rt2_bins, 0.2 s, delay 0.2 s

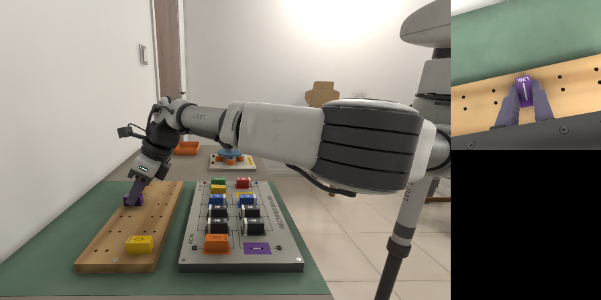R 888 -75 39, 46 0 -89, -1 -100 -1, 19. Base. Camera 690 415 307, -4 -96 -29, -100 3 1

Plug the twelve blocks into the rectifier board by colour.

0 117 134 146 128 128 128 255 128 128 128
